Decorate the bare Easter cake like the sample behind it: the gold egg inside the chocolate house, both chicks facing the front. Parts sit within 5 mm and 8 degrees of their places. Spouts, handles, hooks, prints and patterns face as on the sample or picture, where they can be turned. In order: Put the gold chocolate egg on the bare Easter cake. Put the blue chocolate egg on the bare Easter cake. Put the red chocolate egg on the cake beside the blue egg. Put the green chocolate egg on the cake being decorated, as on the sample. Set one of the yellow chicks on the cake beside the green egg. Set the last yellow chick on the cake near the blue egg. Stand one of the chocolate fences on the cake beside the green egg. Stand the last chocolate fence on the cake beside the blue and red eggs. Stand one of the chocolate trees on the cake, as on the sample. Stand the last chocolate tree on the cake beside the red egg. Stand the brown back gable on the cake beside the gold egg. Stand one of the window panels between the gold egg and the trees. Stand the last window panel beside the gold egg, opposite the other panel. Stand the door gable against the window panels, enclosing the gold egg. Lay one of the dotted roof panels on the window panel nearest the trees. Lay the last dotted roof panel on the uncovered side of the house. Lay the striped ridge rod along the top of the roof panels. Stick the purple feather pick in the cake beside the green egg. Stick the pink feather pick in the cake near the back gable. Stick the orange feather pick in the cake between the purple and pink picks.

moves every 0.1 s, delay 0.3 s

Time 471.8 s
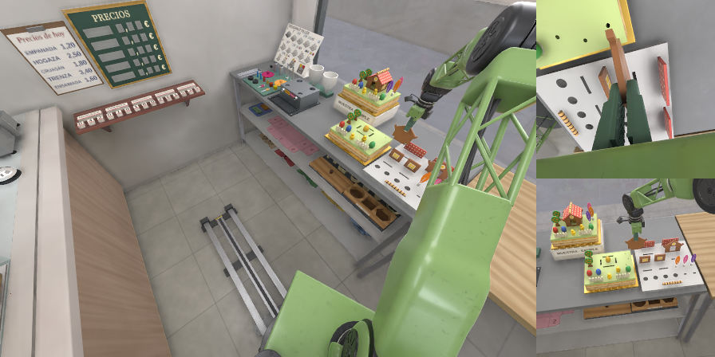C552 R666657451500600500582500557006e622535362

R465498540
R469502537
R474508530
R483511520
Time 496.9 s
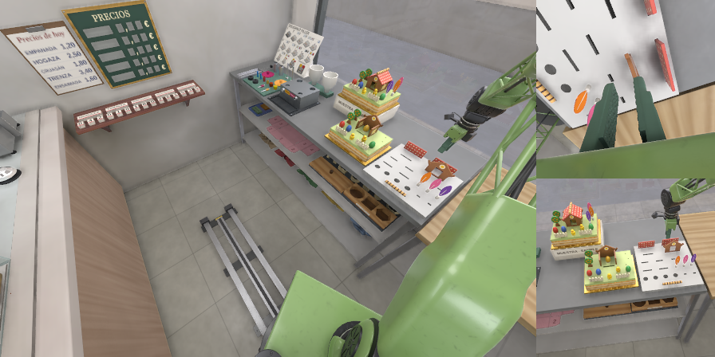C552 R694659412500600500588500547021e638524341

R503508497
hold
hold
hold
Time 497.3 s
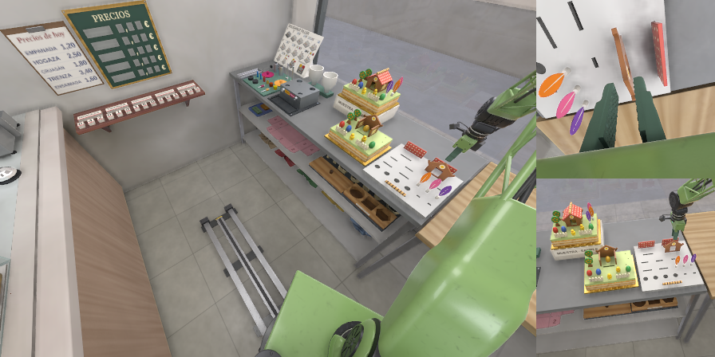C552 R701665405500600500582500557021e644526339

R500506500
R500513500
R500521501
R500525500
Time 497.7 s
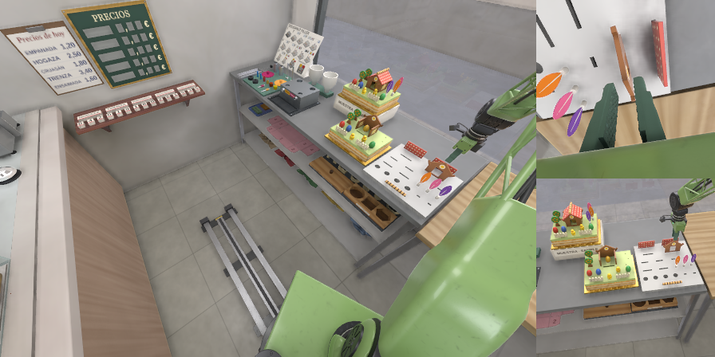C552 R701665405500600500582500557021e644526339

R500522500
R500514500
R499505500
hold
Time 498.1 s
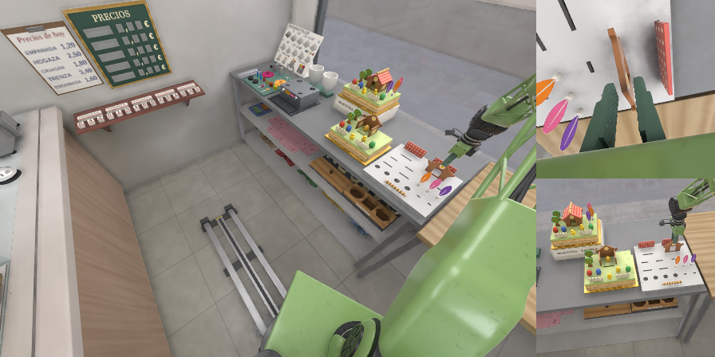C552 R702673405500600500582500557021e647531341

hold
R500500500500500500486
hold
hold
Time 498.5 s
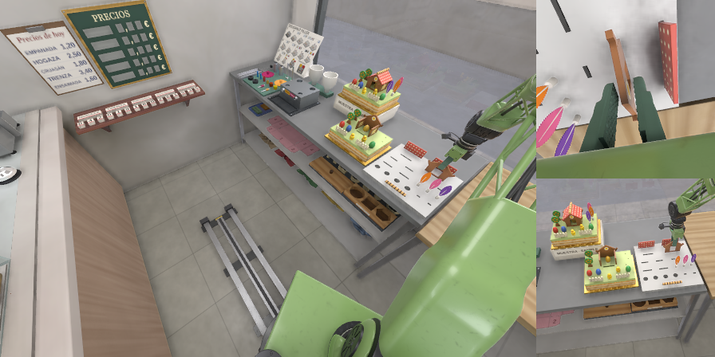C552 R701677405500600500582500557021e647533342

hold
R500500500500500500497
hold
R500499500
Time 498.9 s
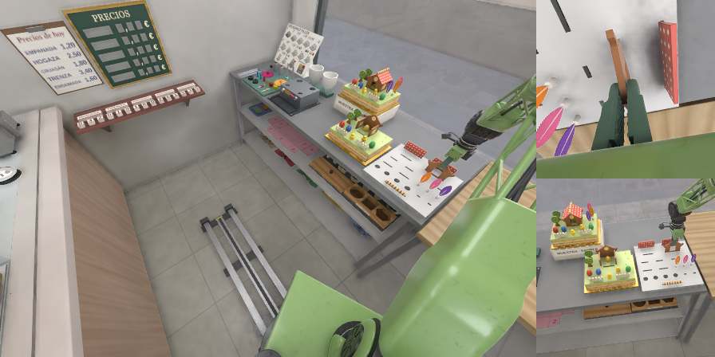C552 R701677405500600500582500557007e647533342

R500495500
R500489500
R499482501
R497478503
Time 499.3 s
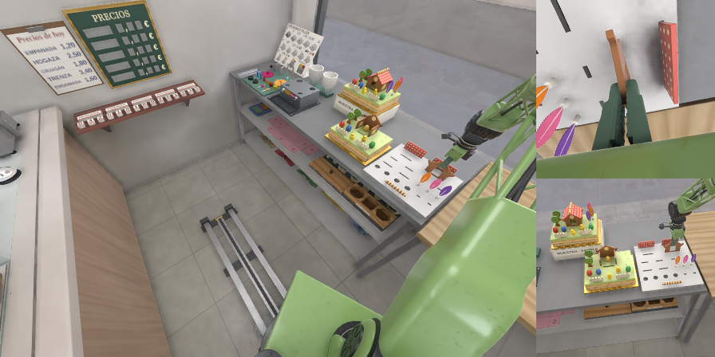C552 R701677405500600500582500557006e647533342

R489475510
R480475517
R472475524
R468474528
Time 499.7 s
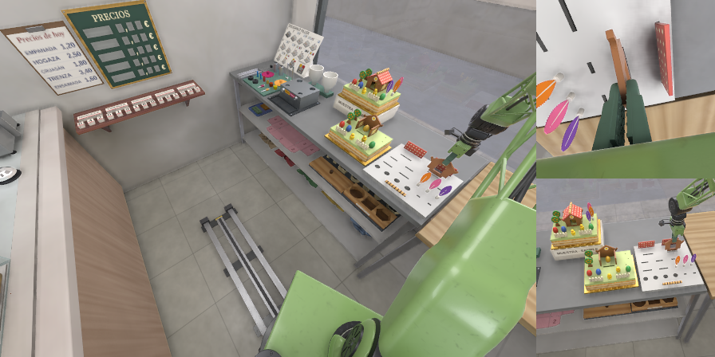C552 R701672405500600500582500557006e645529341

R464477531
R463480532
R463481532
R463482533
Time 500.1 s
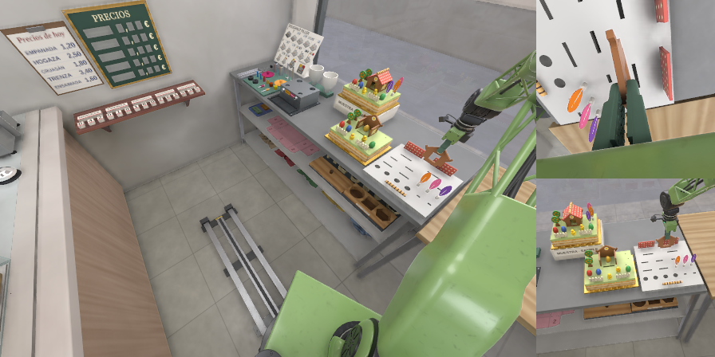C552 R692661413500600500582500557006e636524343

R462484533
R461486533
R461487533
R461489534
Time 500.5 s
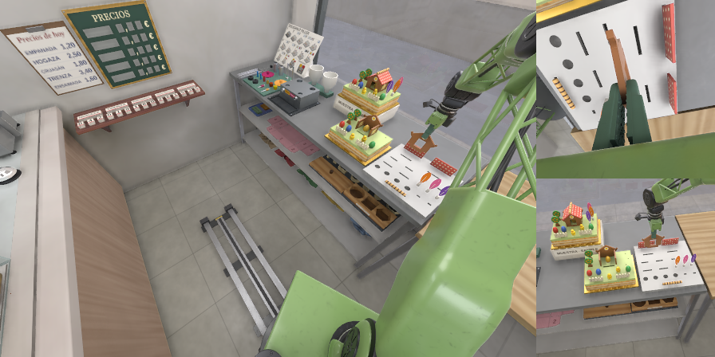C552 R674651429500600500582500557006e624521348

R461491534500499500500
R460492534
R460494534
R461497535
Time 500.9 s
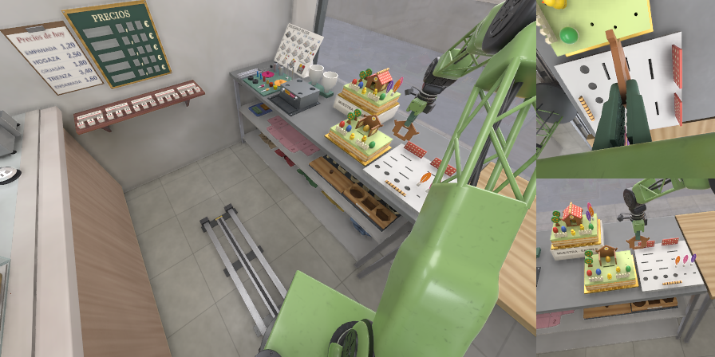C552 R657645443500600500582500557006e613522355

R462502533
R465506530
R472511524
R481515517
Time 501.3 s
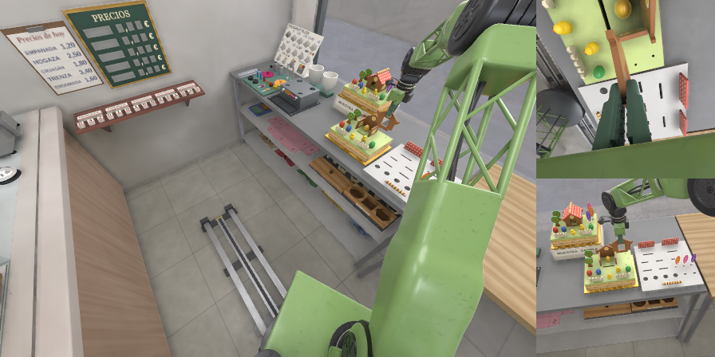C552 R642643456500600500581500558006e603526363

R490516509
R495513504
R498508501
hold
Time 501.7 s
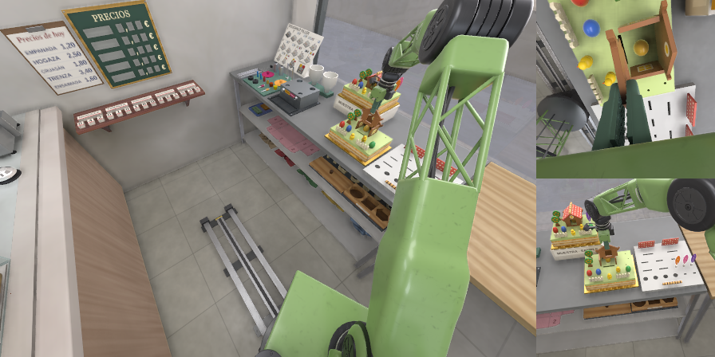C552 R627647469500600499581500558006e597532370

hold
hold
hold
hold
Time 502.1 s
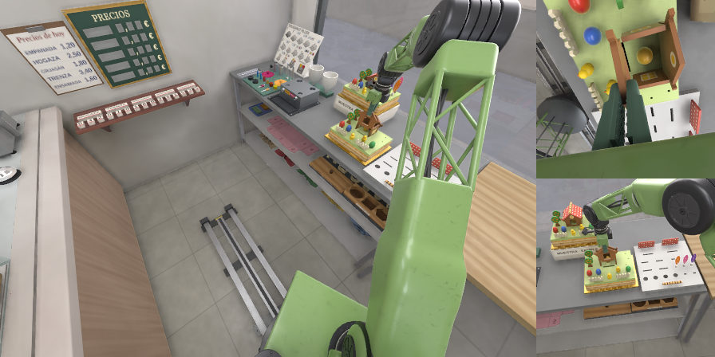C552 R626651470500600500581500558006e596534372

R500505501
R500511501
R500519501
R500523500
R500520500
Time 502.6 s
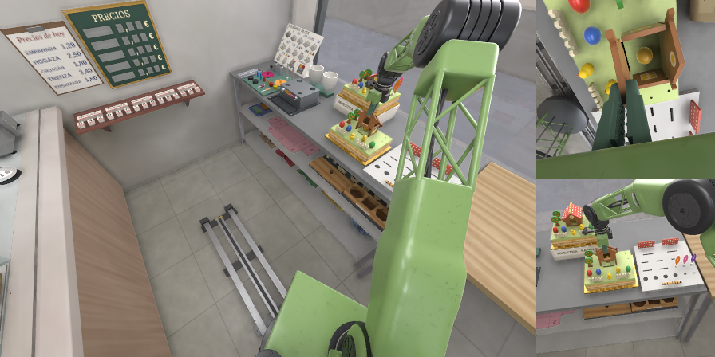C552 R626651470500600500581500558006e596535372

R500514500
R500508500
R500507500
R501507500
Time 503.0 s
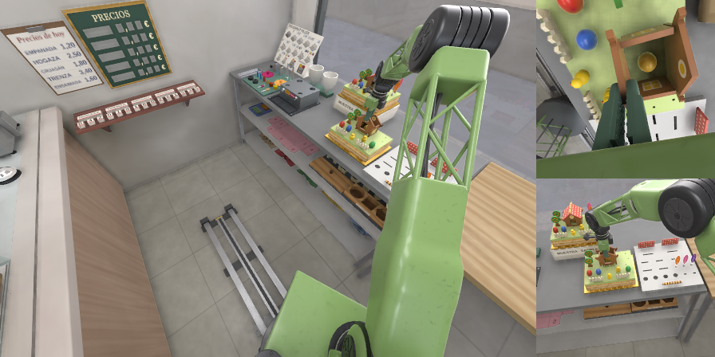C552 R626660470500600500581500558006e597539374

R501511500
R500511500
R500512501
R500512501
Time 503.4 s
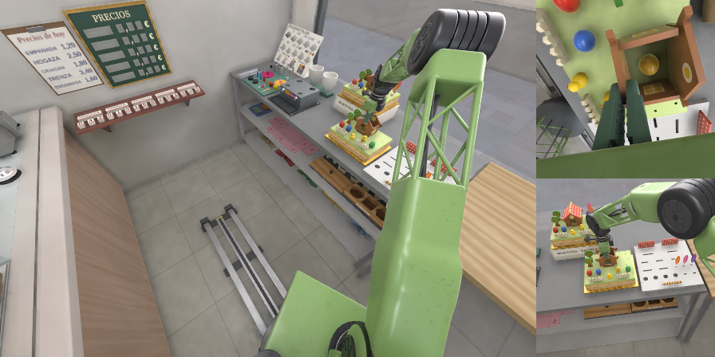C552 R626663470500600500581500558006e597540376

hold
hold
hold
R501509501
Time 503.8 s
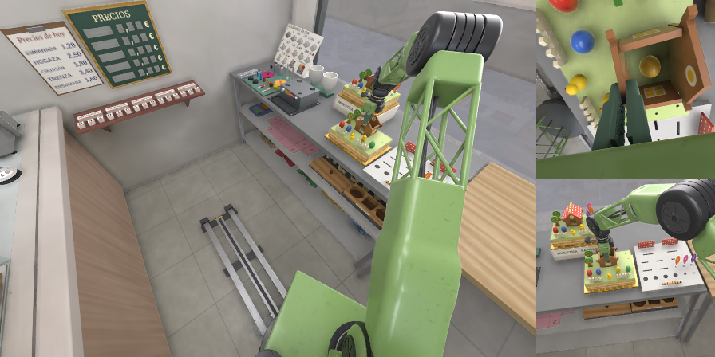C552 R626665470500600500581500558006e597541376

R501510501
R501510501
hold
R500508501
hold
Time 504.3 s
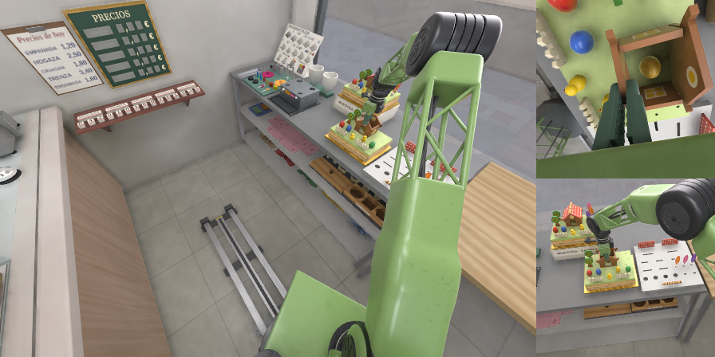C552 R626665470500600500581500558006e598541376

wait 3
R500502501
R500499501500500500508
R500498501
hold
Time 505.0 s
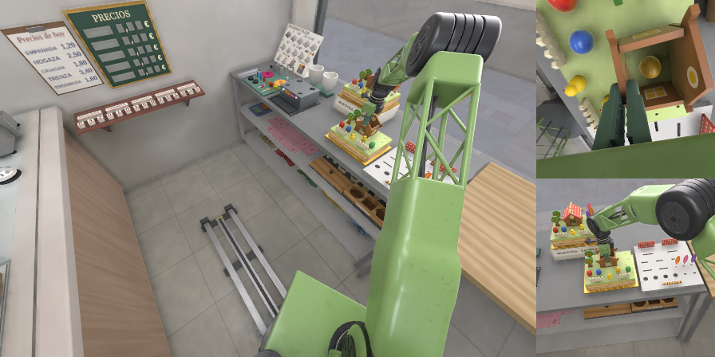C552 R626666470500600500581500558006e598542377

hold
R500499500
R500494500
R500486500
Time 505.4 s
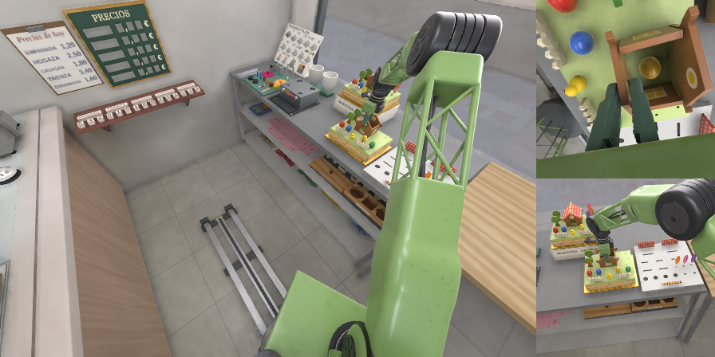C552 R626665470500600500581500558014e597541376

R501478500
R502476499500500500506
R509481496
R519490492
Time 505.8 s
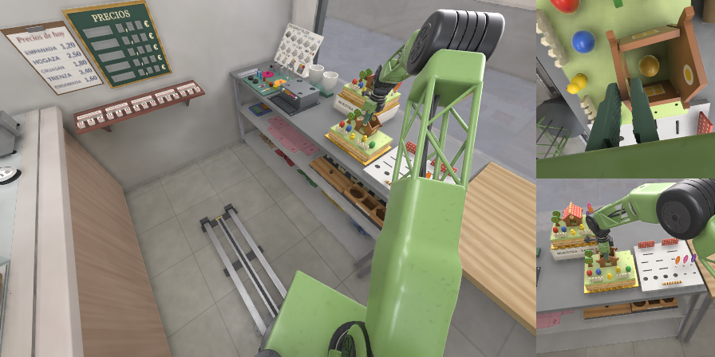C552 R626662470500600500581500558014e597540375

R532498488
R542502484
R549506481
R551508480
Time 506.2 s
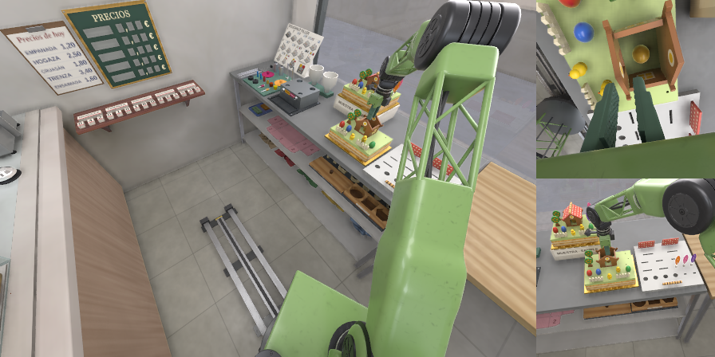C552 R629654469500600500581500558020e599536372

R551510480
R551512480
R550515480500501500500
R550516480
